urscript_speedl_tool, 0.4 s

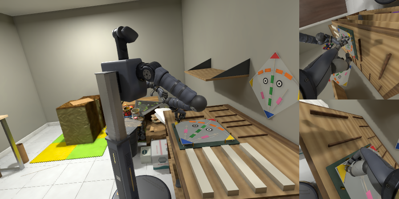R 185 534 1140, -6 100 3, 84 3 54, 0, tips 15 39 124, 17 52 126, 7 44 70, -10 41 62, -22 40 56. L 149 403 1409, 89 45 -4, 17 -24 96, 0, tips 33 -78 95, 27 -143 97, 5 -41 64, -10 -37 61, -22 -37 55. Base. Camera 1427, -3 27 96, 99 11 0

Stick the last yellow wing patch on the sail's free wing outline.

speedl(in_tool([0.000, -0.003, 0.000, -0.26, 0.06, -0.02]), a=5) # right
rq_move(255) # right
set_thumb([0.000, 0.000, 0.000]) # right
set_index([0.000, 0.000, 0.000]) # right
set_middle([0.000, 0.000, 0.003]) # right
set_ring([0.000, -0.001, 0.004]) # right
set_little([0.002, 0.001, 0.003]) # right
speedl(in_tool([0.000, 0.000, 0.000, 0.00, 0.00, 0.00]), a=5) # left
rq_move(255) # left
set_thumb([0.000, 0.000, 0.000]) # left
set_index([0.000, 0.000, 0.000]) # left
set_middle([0.000, 0.000, 0.000]) # left
set_ring([0.000, 0.000, 0.000]) # left
set_little([0.000, 0.000, 0.000]) # left
set_base([0.000, 0.000, 0.000])
